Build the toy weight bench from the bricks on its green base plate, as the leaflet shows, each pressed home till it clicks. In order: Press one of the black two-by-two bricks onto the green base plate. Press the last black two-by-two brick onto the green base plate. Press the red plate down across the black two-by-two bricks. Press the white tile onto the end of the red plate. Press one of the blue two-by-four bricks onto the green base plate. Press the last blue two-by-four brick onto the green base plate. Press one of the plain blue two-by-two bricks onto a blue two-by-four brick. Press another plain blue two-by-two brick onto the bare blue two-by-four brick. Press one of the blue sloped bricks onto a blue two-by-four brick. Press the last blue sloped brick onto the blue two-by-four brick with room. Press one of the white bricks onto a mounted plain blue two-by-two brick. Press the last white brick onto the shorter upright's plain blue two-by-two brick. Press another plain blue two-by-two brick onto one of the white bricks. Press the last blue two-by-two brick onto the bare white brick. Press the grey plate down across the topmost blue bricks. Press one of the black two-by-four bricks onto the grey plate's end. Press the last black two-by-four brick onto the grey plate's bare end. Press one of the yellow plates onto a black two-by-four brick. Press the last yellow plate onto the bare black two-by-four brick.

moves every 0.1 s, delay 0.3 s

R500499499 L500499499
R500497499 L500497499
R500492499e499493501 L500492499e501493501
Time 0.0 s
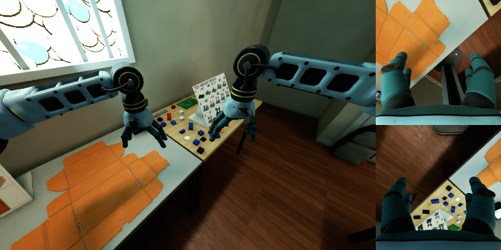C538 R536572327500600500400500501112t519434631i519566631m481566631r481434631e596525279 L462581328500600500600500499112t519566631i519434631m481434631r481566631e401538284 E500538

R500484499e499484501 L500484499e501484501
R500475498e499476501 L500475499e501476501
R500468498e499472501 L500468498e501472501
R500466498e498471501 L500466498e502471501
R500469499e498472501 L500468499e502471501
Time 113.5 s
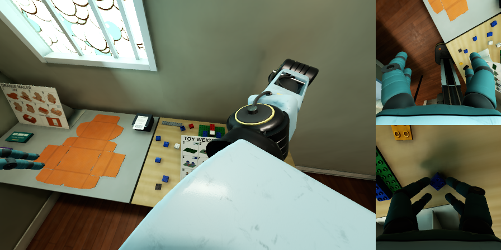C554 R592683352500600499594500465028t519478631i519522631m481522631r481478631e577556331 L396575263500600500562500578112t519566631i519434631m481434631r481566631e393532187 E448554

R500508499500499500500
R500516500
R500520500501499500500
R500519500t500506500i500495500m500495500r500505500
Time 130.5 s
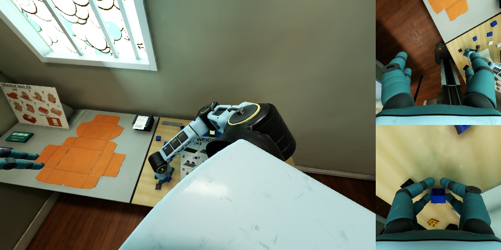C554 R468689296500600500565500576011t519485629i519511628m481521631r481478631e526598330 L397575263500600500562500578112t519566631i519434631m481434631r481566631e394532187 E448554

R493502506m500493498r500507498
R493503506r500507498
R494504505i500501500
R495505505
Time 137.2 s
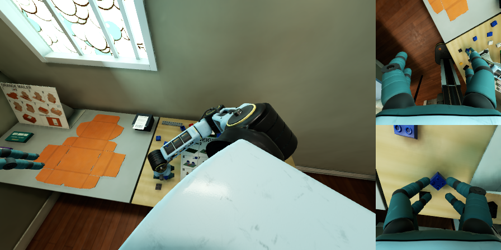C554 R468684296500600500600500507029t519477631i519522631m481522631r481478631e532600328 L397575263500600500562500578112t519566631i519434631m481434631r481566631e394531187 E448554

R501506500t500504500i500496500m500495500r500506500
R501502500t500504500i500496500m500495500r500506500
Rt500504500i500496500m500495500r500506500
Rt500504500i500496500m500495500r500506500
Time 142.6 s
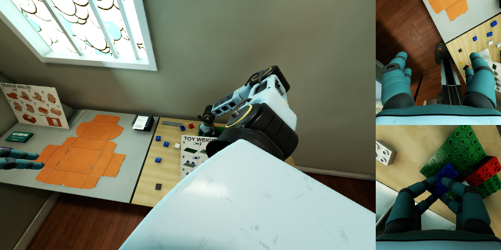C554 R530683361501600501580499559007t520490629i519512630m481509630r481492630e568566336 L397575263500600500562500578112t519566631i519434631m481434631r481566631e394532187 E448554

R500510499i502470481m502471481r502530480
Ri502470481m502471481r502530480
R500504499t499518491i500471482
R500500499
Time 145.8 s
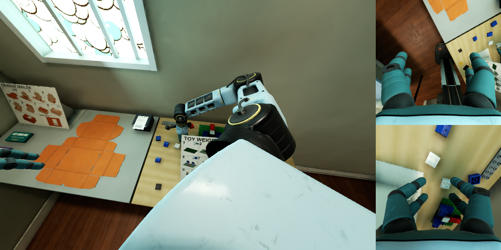C554 R489670349500600501474500597045t519470631i519530631m481530631r481470631e554574340 L397575263500600500562500578112t519566631i519434631m481434631r481566631e394532187 E448554

R449515459500448500500
R451516460500450500500
R460515466500459501500
R471515475500470501500
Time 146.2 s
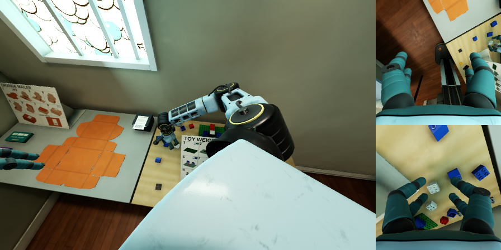C554 R470674338500600500423500563045t519470631i519530631m481530631r481470631e538583340 L397575263500600500562500578112t519566631i519434631m481434631r481566631e394531187 E448554

R485513486501483501500
R494511494
R500507498
R501504500500500500500
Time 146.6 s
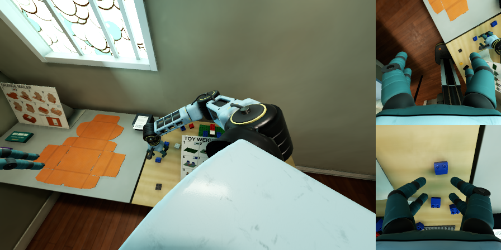C554 R456680326500600500402500517045t519470631i519530631m481530631r481470631e523589336 L397575263500600500562500578112t519566631i519434631m481434631r481566631e394531187 E448554

hold
hold
R500499499
hold
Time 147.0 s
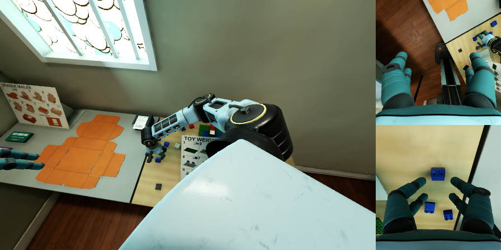C554 R454683325500600500401500510045t519470631i519530631m481530631r481470631e520591334 L397575263500600500562500578112t519566631i519434631m481434631r481566631e394531187 E448554

hold
R501507500
R502515501
R502520501
R502518500t500506500i500494500m500494500r500506500
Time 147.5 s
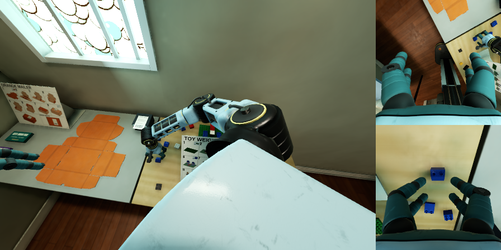C554 R454683325500600500401500511045t519470631i519530631m481530631r481470631e520591334 L397575263500600500562500578112t519566631i519434631m481434631r481566631e394532187 E448554

R501512499t500512500i500488500m500488500r500512500
R501506499t500506500i500494500m500494500r500506500
Rt500508498i500486496m500486496r500514496
Rt500518492i500471487m500472487r500528487
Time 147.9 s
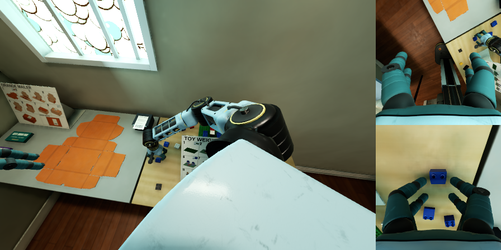C554 R454690325500600500401500511039t519473631i519528631m481528631r481472631e519593332 L397575263500600500562500578112t519566631i519434631m481434631r481566631e394531187 E448554

Rt500529486i500458475m500460475r500540475
Rt500529485i500457473m500467477r500533478
Rt500530485i500455471m500474482r500526482
hold
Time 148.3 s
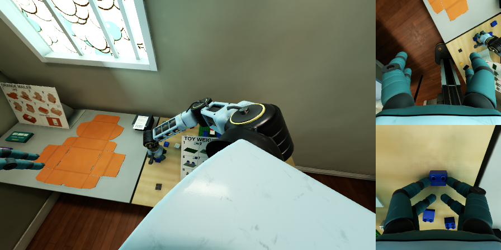C554 R454691325500600500401500511026t519480630i519521630m481506625r481494625e518594331 L397575263500600500562500578112t519566631i519434631m481434631r481566631e394532187 E448554

hold
R501483499
R501467500500501500500
R503456503500508500500
R507455507500517500500
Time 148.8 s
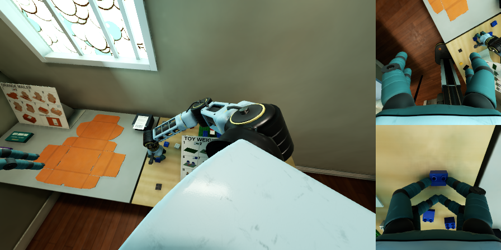C554 R454690325500600500401500511025t519481629i519521630m481505625r481495625e518594331 L397575263500600500562500578112t519566631i519434631m481434631r481566631e394531187 E448554

R512457512500531500500
R517460515499541500500
R520463518499548500500
R521465519499551500500
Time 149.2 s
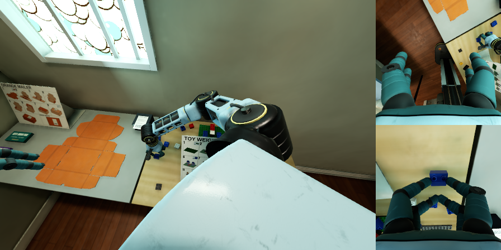C554 R455677327500600501402499522025t519481629i519521630m481505625r481495625e523589336 L397575263500600500562500578112t519566631i519434631m481434631r481566631e394532187 E448554

R523468519500552500500
R524470518500552500500
R526473517500552499500
R527475517500552499500
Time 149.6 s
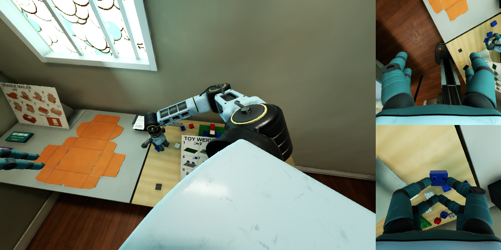C554 R461664333499600500428499570025t519481629i519521630m481505625r481495625e532583340 L397575263500600500562500578112t519566631i519434631m481434631r481566631e394532187 E448554

R528479516500552499500
R529481515500551500500
R529483514500551500500
R530485513500551500500
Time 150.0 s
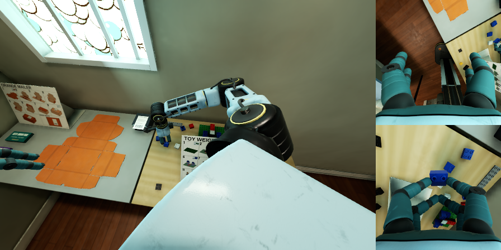C554 R470655339499600501481499598025t519481629i519521630m481505625r481495625e542578342 L397575263500600500562500578112t519566631i519434631m481434631r481566631e394532187 E448554

R530487512500551500500
R531489512500551499500
R531491511500551499500
R531493511499551499500
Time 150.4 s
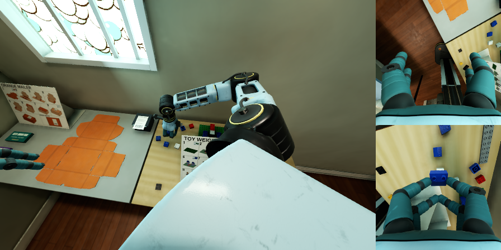C554 R479650344499600501540499592025t519481629i519521630m481505625r481495625e552572342 L397575263500600500562500578112t519566631i519434631m481434631r481566631e394532187 E448554

R531495510500551500500
R531497510500551500500
R531499510500551500500
R529500509500548499500
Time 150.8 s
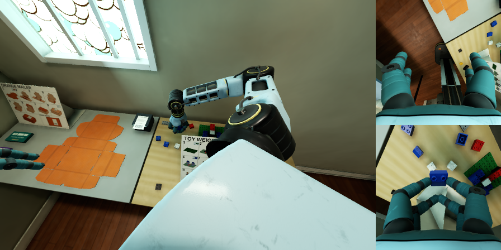C554 R490647348500600500585500553025t519481629i519521630m481505625r481495625e560566340 L397575263500600500562500578112t519566631i519434631m481434631r481566631e394532187 E448554

R521500507500534499500
R511500503500518499500
hold
hold
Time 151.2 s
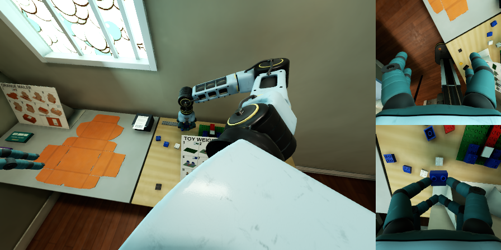C554 R500647352500600500600500497025t519481629i519521630m481505625r481495625e567559338 L397575263500600500562500578112t519566631i519434631m481434631r481566631e394532187 E448554

R500499498
hold
R506500500500509500500
R516502504500525500500
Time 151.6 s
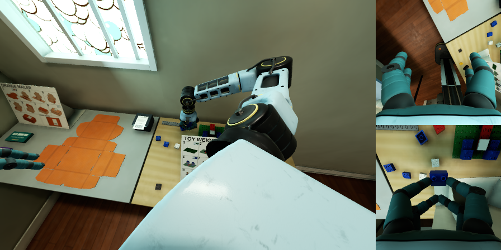C554 R502647352501600500599499487025t519481629i519521630m481505625r481495625e568558338 L397575263500600500562500578112t519566631i519434631m481434631r481566631e394532187 E448554

R525504507500540500500
R530505509500548500500
R531506510500551500500
R532508510500551500500
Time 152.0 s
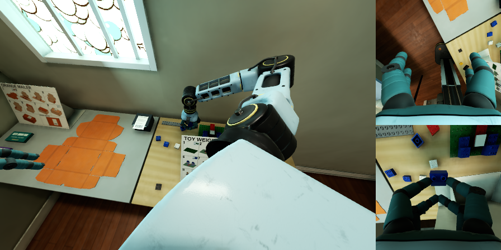C554 R504647353501600500596499472025t519481629i519521630m481505625r481495625e569557337 L397575263500600500562500578112t519566631i519434631m481434631r481566631e394532187 E448554

R531509509500551500500t500529486i500455470m500474481
R531511509500551499500
R531512509500551499500
R532512510500551499500
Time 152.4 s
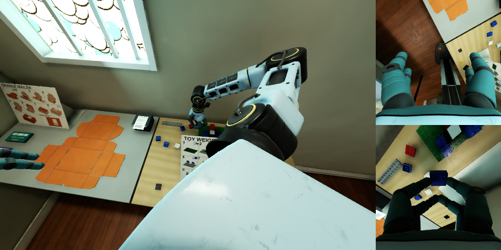C554 R515650357501600499564499423025t519481629i519521630m481505625r481495625e573551335 L397575263500600500562500578112t519566631i519434631m481434631r481566631e394532187 E448554

R532513509500551500500
R532514509500551500500e504499497
R531516509500551500500e504501497
R530516509500551500500
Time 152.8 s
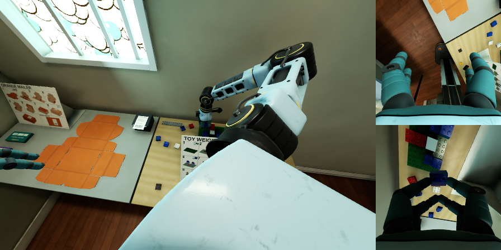C554 R525654360501600498509498400025t519481629i519521630m481505625r481495625e574548334 L397575263500600500562500578112t519566631i519434631m481434631r481566631e394532187 E448554

R531517509500550499500
R532518509500550499500
R531518510500551500500
R531519509500551500500
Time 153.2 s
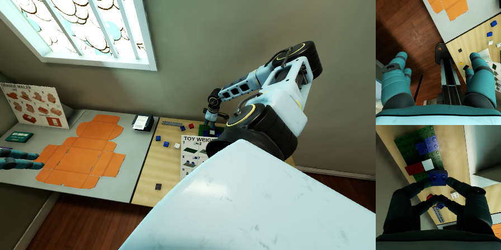C554 R536659364499600498450498413025t519481629i519521630m481505625r481495625e576547333 L397575263500600500562500578112t519566631i519434631m481434631r481566631e394531187 E448554

R531519510501551500500
R532520509500551499500
R528520509501546500500
R523520507500538500500
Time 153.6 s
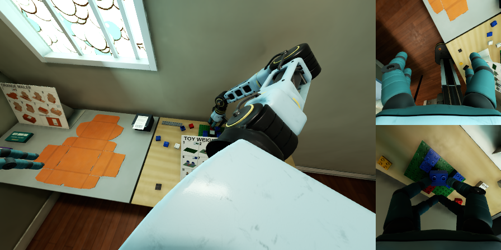C554 R546666367498600498410497457025t519481629i519521630m481505625r481495625e575549333 L396575263500600500562500578112t519566631i519434631m481434631r481566631e394531187 E448554

R516520504501525500500
R509520502501514500500
R504520499
R501518499
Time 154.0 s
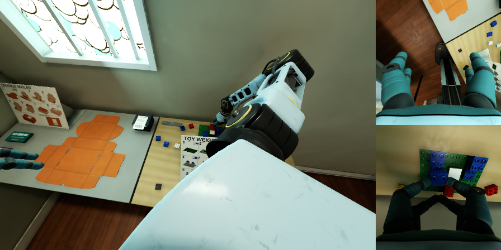C554 R555673371497600499400498507025t519481629i519521630m481505625r481495625e574553334 L396575263500600500562500578112t519566631i519434631m481434631r481566631e394531187 E448554

R500513499
R500507499
hold
hold
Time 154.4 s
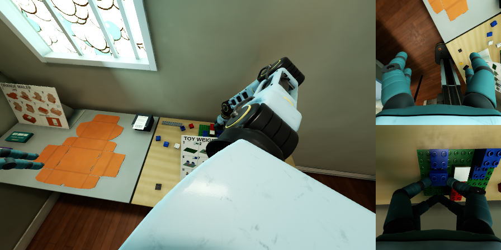C554 R557680371497600500401497515025t519481629i519521630m481505625r481495625e572558335 L396575263500600500562500578112t519566631i519434631m481434631r481566631e394531187 E448554

hold
hold
hold
R500499498
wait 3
R499500497499500500500
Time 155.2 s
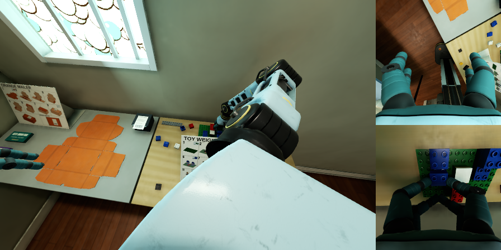C554 R557682371497600500401498515025t519481629i519521630m481505625r481495625e572560335 L396575263500600500562500578112t519566631i519434631m481434631r481566631e394531187 E448554

R498501496
R498502496
R499503498
R500505499500499500500
R500507499
